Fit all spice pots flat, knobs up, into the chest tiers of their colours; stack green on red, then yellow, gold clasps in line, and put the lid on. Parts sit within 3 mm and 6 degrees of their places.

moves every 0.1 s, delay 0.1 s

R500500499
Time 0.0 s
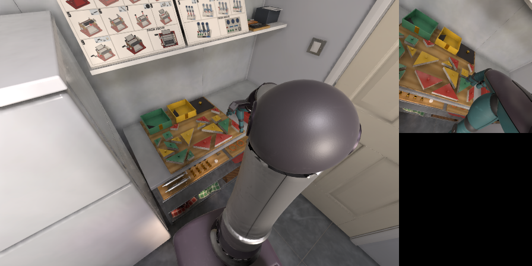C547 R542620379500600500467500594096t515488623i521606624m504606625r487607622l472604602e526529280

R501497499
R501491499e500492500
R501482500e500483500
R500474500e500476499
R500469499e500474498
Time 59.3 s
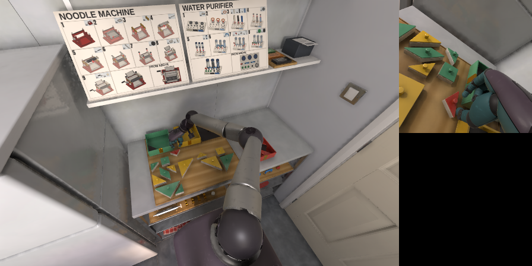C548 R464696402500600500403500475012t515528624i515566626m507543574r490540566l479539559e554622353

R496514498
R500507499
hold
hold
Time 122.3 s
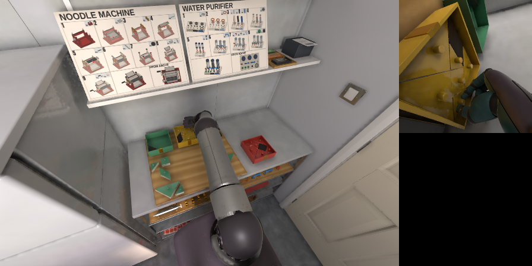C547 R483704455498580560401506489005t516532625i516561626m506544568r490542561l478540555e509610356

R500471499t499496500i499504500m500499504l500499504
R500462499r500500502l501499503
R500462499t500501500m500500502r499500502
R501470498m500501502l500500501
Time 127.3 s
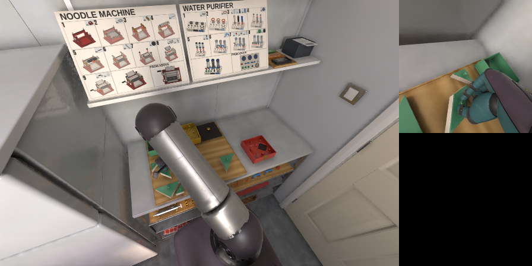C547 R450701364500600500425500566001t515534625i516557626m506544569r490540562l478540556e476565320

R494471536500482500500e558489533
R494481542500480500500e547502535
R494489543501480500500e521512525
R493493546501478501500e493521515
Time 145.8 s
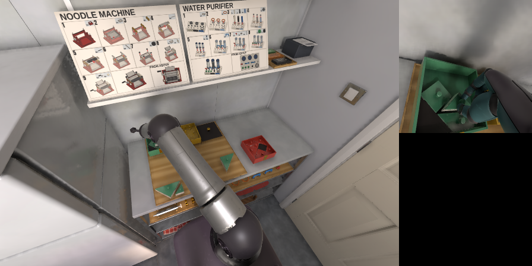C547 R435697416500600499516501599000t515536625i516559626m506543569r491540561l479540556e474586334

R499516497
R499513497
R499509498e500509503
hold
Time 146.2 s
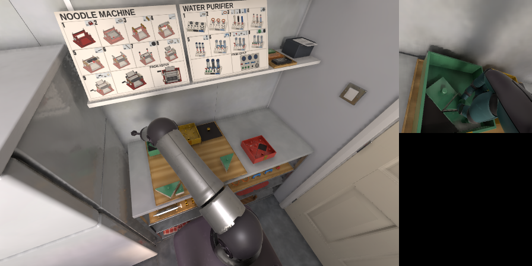C547 R435702416500600499516501599000t515536625i516559626m506543569r491540561l479540556e472591335

R501501499
hold
hold
hold
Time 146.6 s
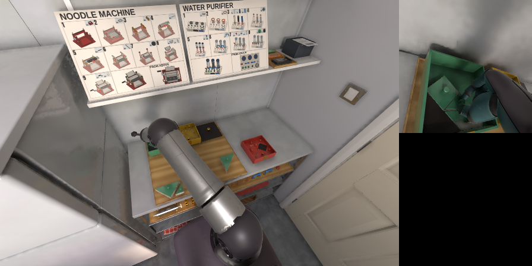C547 R435703415500600499516501599000t515536625i516559626m506543569r491540561l479540556e473592335

R501500499t500502499i500497499
Rt500499500i500499500
Rt500498500i500502500
R501499500t500496500i499505500
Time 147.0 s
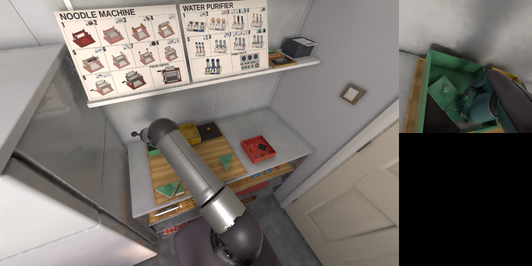C547 R434703415500600499516501599001t515535625i516559626m506543569r491540561l479540556e472592335

R501494500t500493500i499508500m500500501r500500501l500500501
R502487499i499508500m500500502r500500502l500500502
R502474497500500501500t500496500i500504500l500499503
R504466492500501501500t500499500m500500502r500500502
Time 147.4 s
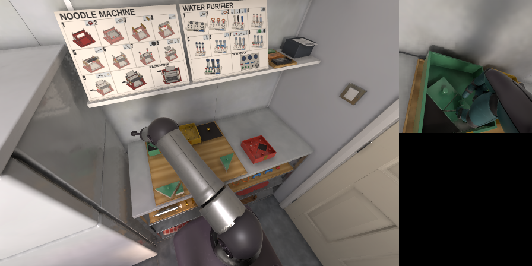C547 R435701415500600499516501599012t515528625i515566626m506543571r491540563l479540557e473591335

R509467479501503504500i500499500m500500502r500500502
R514475462501506506500m500500502l500500501
R521488442502509509500m500500502r499500502
R526498428502511510500
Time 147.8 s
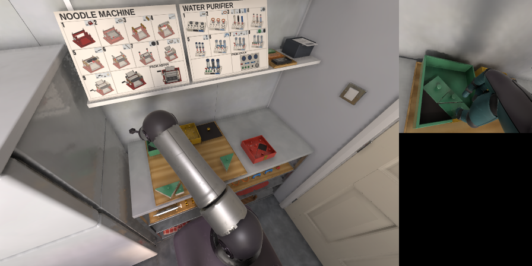C547 R437691407495600500520501598012t515527625i515566626m506543573r491540565l478539559e473579330

R530504420503513511500e460478424
R531505419504513512500e452494410
R530506421504513512500e448513397
R529506425504513511500e451530388
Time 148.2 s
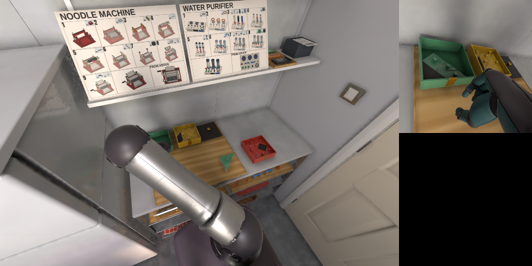C547 R445693382483598506533500594012t515527625i515566626m506543574r490540566l478539559e461570306

R528505425504513511500e463539385
R528504423505513511500e480541386
R527505426506512511500e495538396
R524510434506511509500e504535411
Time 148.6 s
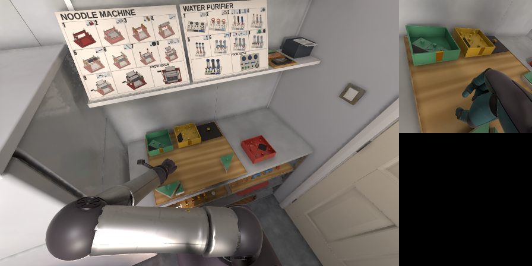C547 R452695360473595513545501589012t515527625i515566626m506543574r490540566l478539559e446582268

R519514450505508507500e507530436
R513516470503505504500
R507513485
R503508495500501501500
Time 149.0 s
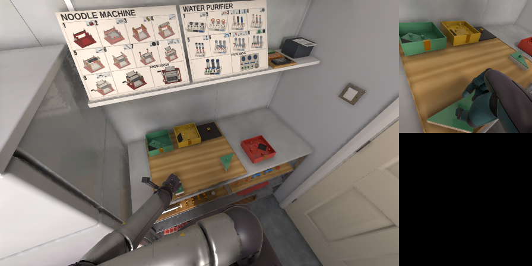C547 R459699341466591522555500584012t515527625i515566626m506543574r490540566l478539559e447593244

hold
hold
hold
R501509499t500506500i500494500
R500517499
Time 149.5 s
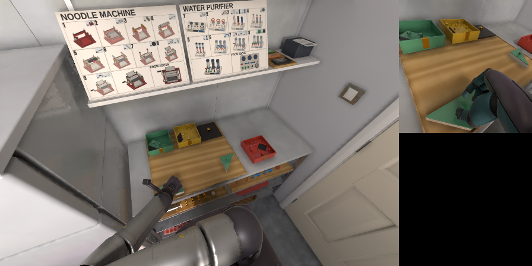C547 R459701340466591522555500583012t515527625i515566626m506543574r490540566l478539559e447595242

R500518500i501493500
R500511500t500505500i501493500
Rt500505500i501494500
Rt500503500i501495500
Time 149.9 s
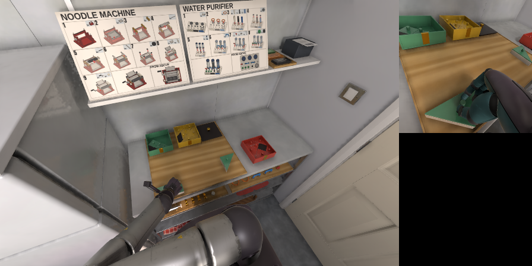C547 R459706340466591522555500583003t515533625i516559626m506543574r490540566l478539559e446601242

Rt500505498i501494498m500500499r500500499
R501501500m500500497r500500497l501500498
hold
Rm500500497r500500497l501500497
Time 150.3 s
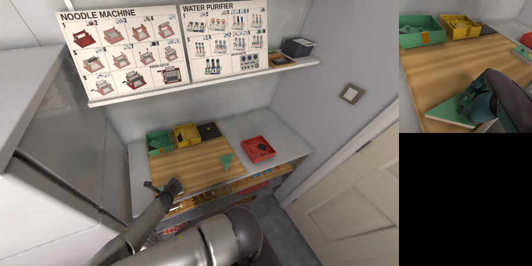C547 R459706340466591522555500583001t515534624i516557626m506543572r490540564l479539558e446601242

Rt500504499m500500497r500501498
hold
Rr500501498l500501499
R501499500
R501494500
R501487500
R501475502
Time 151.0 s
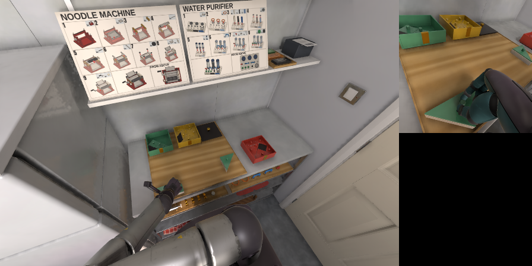C547 R459706340466591522555500583001t515534624i516557626m506544569r490541561l479540555e446600242

R499465506
R495462521
R489467537
R483475557
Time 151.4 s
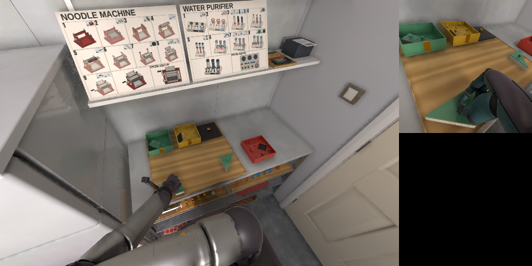C547 R458696342466591522555500584001t515534624i516557626m506543569r490541561l479540555e448589245

R477482571
R475487580
R474490583
R474493583
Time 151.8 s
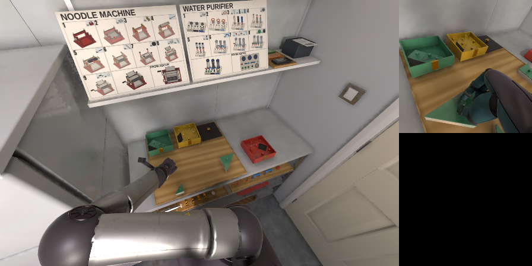C547 R451690363466592522555500583001t515534624i516557626m506543569r490541561l479540555e447580267

R474495583
R474496583e520501582
R474496583e526505581
R474496583e530512580
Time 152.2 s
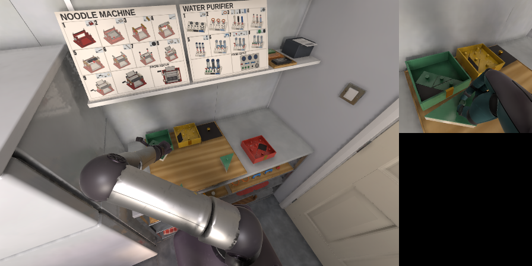C547 R442689391466592522555500583001t515534624i516557626m506543569r490541561l479540555e451578295

R474496582e531522575
R476498576e530530567
R479500567e527536557
R486502548
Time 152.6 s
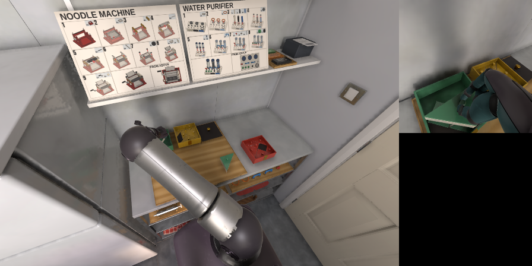C547 R434688416467592522555500583001t515534624i516557626m506544569r490541561l479540555e462584320

R491504529t502505499m500500499
R496503512
R498502503
hold
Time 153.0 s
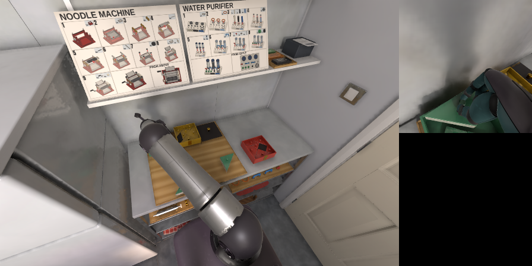C548 R429689432466592522555500583001t515534625i516557626m506544568r490541561l479540555e467593330

hold
hold
hold
R501501499
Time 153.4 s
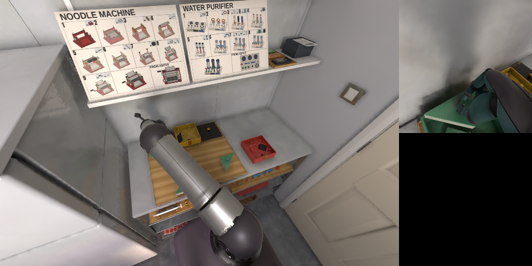C547 R429689433466591522555500583001t516534625i516557626m506544568r490541561l479540555e467593331

R500503499501501501500
R500507499
R500510499
R501514500
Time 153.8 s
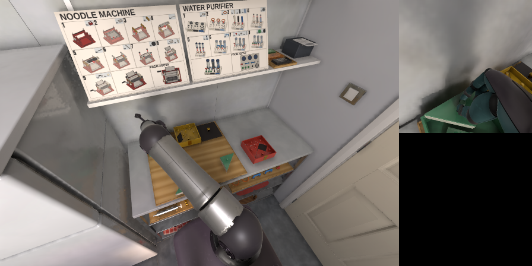C547 R429691433466591523556500583001t516534625i516557626m506544568r490541561l479540555e466595331

R501517501
R502518501
R502517500
R501517499
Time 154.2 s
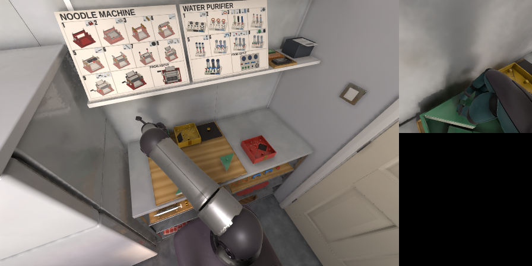C547 R429696433466591523556500583001t516534625i516557626m506544568r490541561l479540555e465599331

R500515499
R500513499
R500509499
R501505499
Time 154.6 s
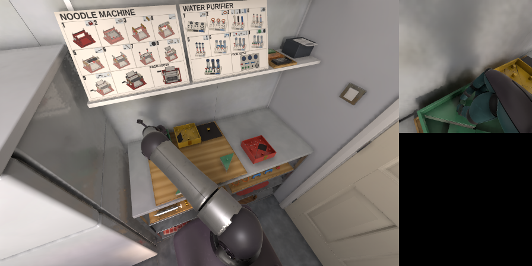C547 R429702433466591523556500583001t516534625i516557626m506544568r490541561l479540555e465604332

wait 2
R501500499t500503499i500497499
Rt500501500i500499500
Rt500499500i500501500
Rt500497500i500503500
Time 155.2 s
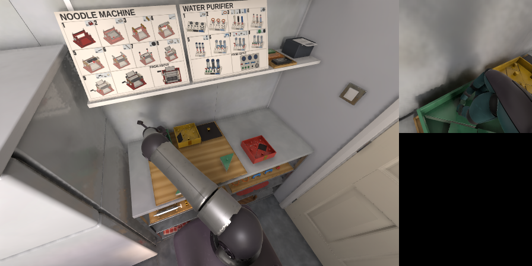C547 R428704433465591523556500583002t516534625i516558626m506544568r490541561l479540555e465606332

R502494499t500495500i500505500
R502487499t500491500i499510499m500500502r500500502l500500502
R504474499t499494500i499507500m500499503r500499503
R508465497t499498500m500500505
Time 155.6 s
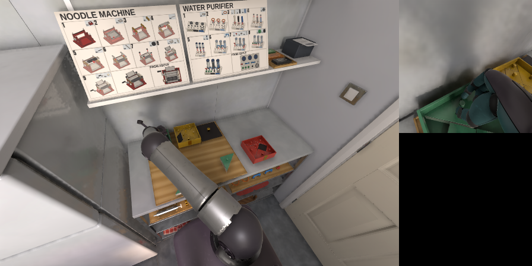C547 R429702433466591523556500583009t516529625i516562626m506544568r490541561l478540556e465604332

R522466491499500498500t500501500i499500500m500499503r500499503l500500502
R538473485498500496500t500502500m500500502r500500502
R557485477496500495500m500501502r500500502
R571494472496500494500l501499501
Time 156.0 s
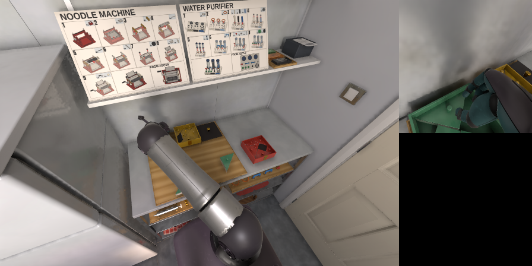C547 R437692430468592522556499583012t515527625i515566626m506543573r490540565l478540558e466593329

R580500469495500493500
R583502468495500493500
R584503467495500492500
R584503467495500493500
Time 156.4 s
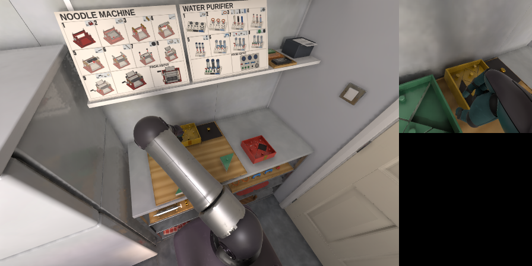C547 R462692420475595517556500583012t515528625i515566626m506544574r490540566l479539559e468580325

R584503467495500492500
R584503467495500493500
R584504467495500492500
R584504467495500493500e506500506
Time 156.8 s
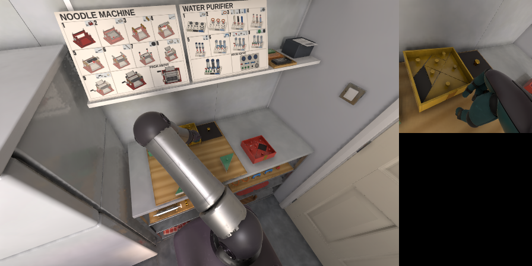C547 R490693408483598512555500583012t515528625i515566626m506544574r490540566l479539559e470575324

R583504467495500493500e505505509
R583504467494499493500e505510512
R583504467495500492500e505515515
R582504468495500492500e506519519
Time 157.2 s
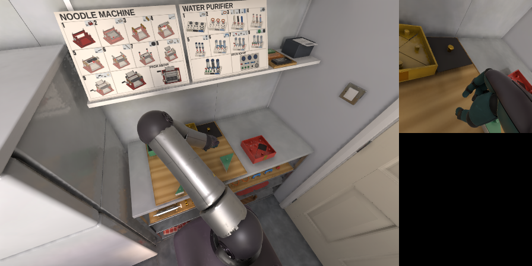C547 R518694397491599506555500584012t515528625i515566626m506544574r490540566l479539559e471576326

R573508471496500493500e506525521
R561512476496500495500e505530522
R541515483e502530517
R524514490499500498500e501524512
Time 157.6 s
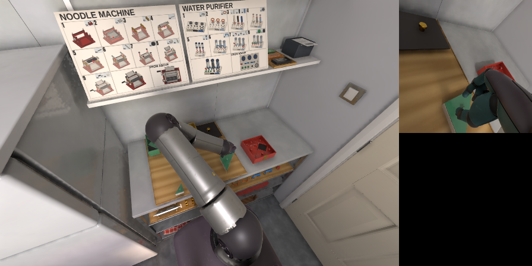C547 R542698387499600501555500584012t515528625i515566626m506544574r490540566l479539559e473584333

R510509495e498515505
hold
hold
hold
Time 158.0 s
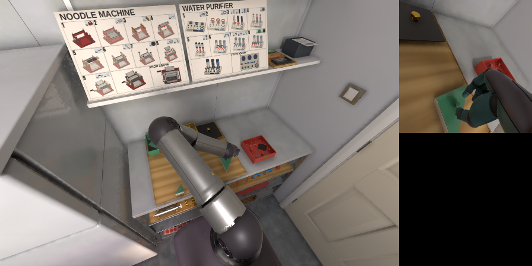C547 R546700385500600500555500584012t515528625i515566626m506544574r490540566l479539559e473590336

R501510500t500506500i501494500
R501518500
R501518500t500506500i501494500
R501511499t500505500i501494500
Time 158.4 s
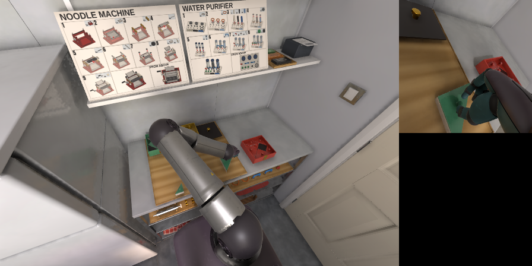C547 R546704386500600500555500584005t515533625i516561626m506544574r490540566l479539559e472593336

R501505499500500500500t500501500i501494500
Ri501494500
Rt500505498i500496498
Rt500507498i500495498m500500497r500501498l500500498
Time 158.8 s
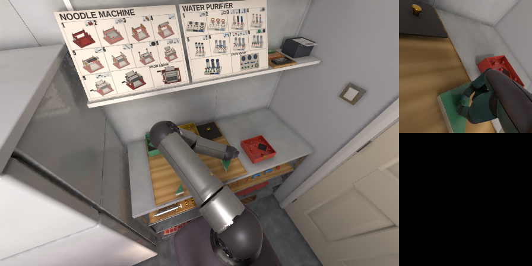C547 R546706386500600500555500584002t515533625i516557627m506544574r490540566l479539559e472596337

Ri500496498r500500497
R500500499m500500497l500500497
Rm500500497r500500497
Rm500500497l500501498
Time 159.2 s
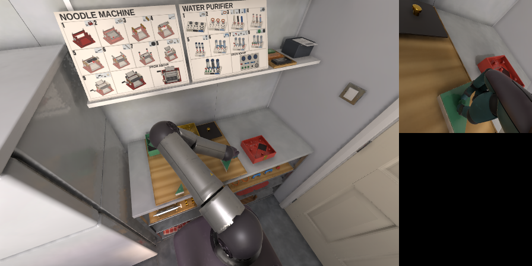C547 R546706386500600500555500584001t515535625i516558626m506544571r490540563l479539557e472596337

hold
R501499499
R501494499
R501487499
R499475500e505472494
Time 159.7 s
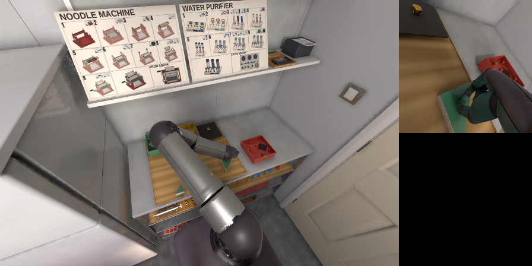C547 R546706386500600500555500584001t515535624i516558626m507544569r490540561l478540555e472596337

R495465502500499500500e507460489
R482462507500496500500e505454482
R467465513500492500500e503454478
R448473519500488500500e500460475
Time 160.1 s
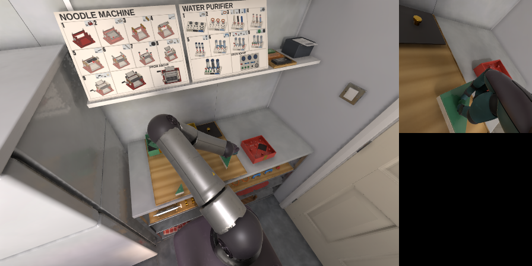C547 R543696386500600500554500584001t515535624i516558626m507544569r490540561l478540555e473585334

R433481525500485500500e498467476
R424488528500484500500e499475480
R421492530500483500500e503480486
R420495530500482500500
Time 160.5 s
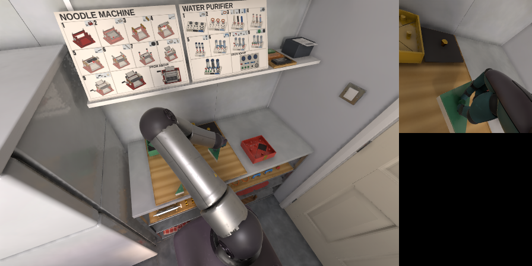C547 R524689394500600500540500592001t515535624i516558626m507544569r490540561l478540555e473573326

R420496530500482501500
R421498529500482501500
R421497530500482501500
R420497530501482501500
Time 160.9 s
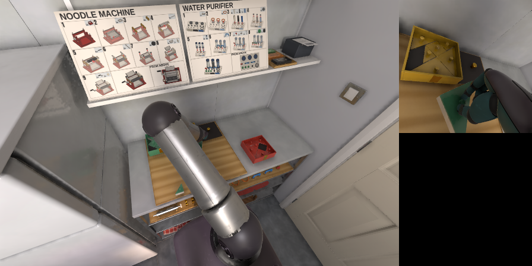C547 R497688405500600499520501598001t515535624i516558626m507544569r490540561l478540555e478567325

R420495531501482501500
R420496530501482501500
R421497530500483501500
R427498528500484501500
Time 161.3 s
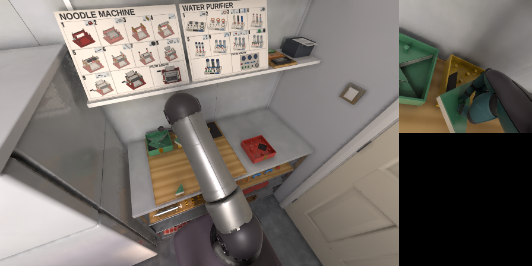C547 R470688415501600500499500600001t515535624i516558626m507544569r490540561l478540555e491568335

R436500524500486501500
R454503517501489501500
R471504510
R487503504
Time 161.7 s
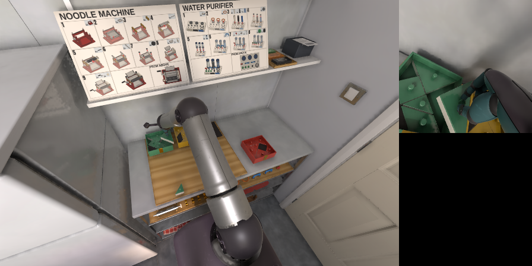C548 R447688424501600500483501598001t515535624i516558626m507544569r490540561l478540555e495578343

R494501501500499501500
hold
hold
hold
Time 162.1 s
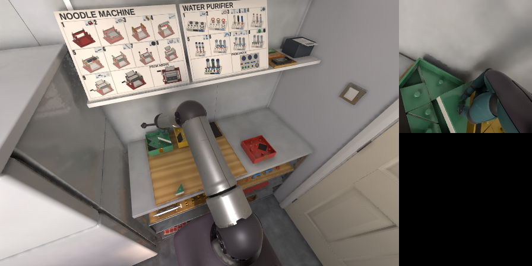C547 R444689426500600500480500598001t515535624i516558626m507544569r490540561l478540555e495581345

hold
R501501498501501499500
R501503497502502498500
R501507497
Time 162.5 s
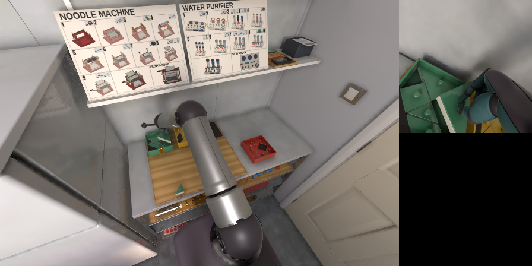C547 R444689426500600500480500598001t515535624i516558626m507544569r490540561l478540555e494582345

R501510498
R502514500
R503517501e497514505
R503518501e497515505
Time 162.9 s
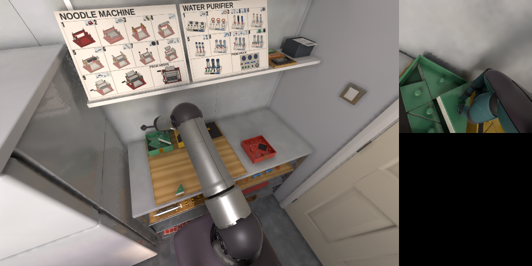C547 R444693425502600501482499598001t515535624i516558626m507544569r490540561l478540555e491583344

R503517500e496514504
R502517498e495514503
R501516498e494513502
R501513498e494512502
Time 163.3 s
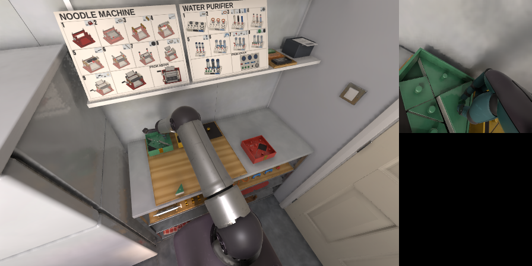C547 R444699426502600501482499598001t515535624i516558626m507544569r490540561l478540555e490588345

R501509499t501505499i501494498r500501499e495509501
R501504499e499505501
Re500503501
hold
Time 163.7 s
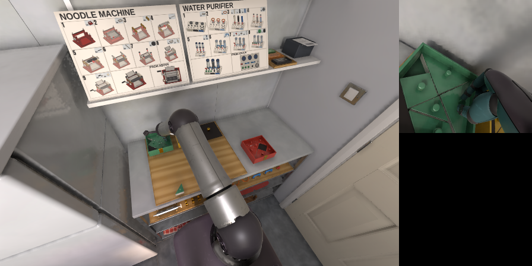C547 R444703425502600501482499598001t515534625i516557626m507544569r490541561l478540555e488590345

hold
R501500499t500503499i500498499
Rt500499500i500499500
R501500499t500498500i500502500
R502499499t500496500i499504500
R502494499t500492500i499508500m500500501r500500501l500500501
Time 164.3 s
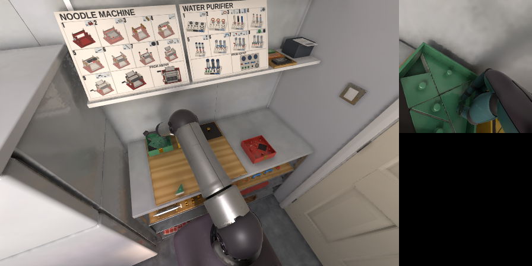C547 R444704425502600501482499598003t515533625i516558626m507544569r490541561l478540555e488591345

R502487499i499507500m500499503r500499503l500500502
R502475497500501500500t501496500m500499504
R503467493500502500500t501500500r500499503l500500502
R508467481500505500500t500502500m500500502r500500502
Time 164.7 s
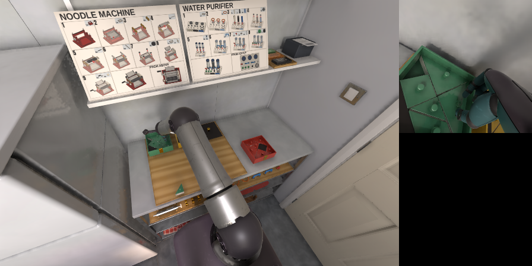C547 R444699425502600501482499598013t515526625i515566626m507543572r490540563l478540557e489588345

R513474464500508500500m500500502r500500502e489461474
R520486445500513500500l501500501
R526496431500517501500
R530502422499519501500i500499500l500499501
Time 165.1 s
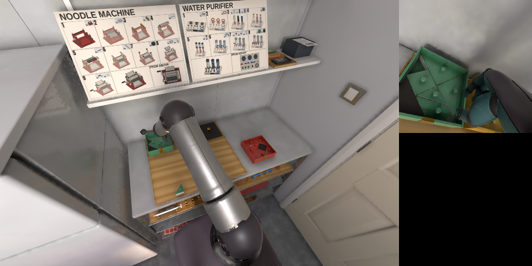C547 R448691413502600501493499600012t515528625i515566626m507543574r490540566l478540558e485575336

R532503419499521500500l500499501e455478436
R533504419499521500500e461484437
R533505418500521500500e468488440
R533505418500521500500e475490443
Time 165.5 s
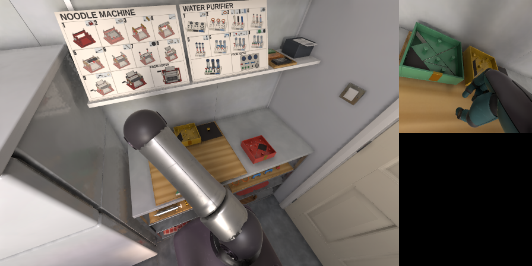C547 R458692386500600500516500599012t515528625i515566626m507543574r490540566l478539559e469567315

R533505418500520500500e482491448
R533505418500520500500e487491452
R532507420499520500500e491493457
R529511428499518500500e490499464
